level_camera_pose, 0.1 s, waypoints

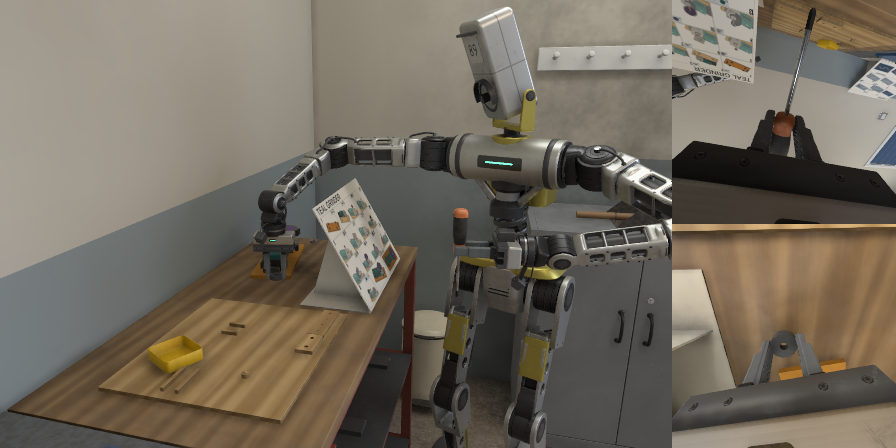R -175 538 1408, 1 100 1, -100 0 8, 33. L 266 368 1105, -99 0 16, -16 1 -99, 26. Base. Camera 584, 0 27 96, 100 1 0
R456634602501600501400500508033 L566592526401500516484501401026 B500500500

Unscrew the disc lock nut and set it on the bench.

R456641602500600500400500507000 L566592526401500516484500401001
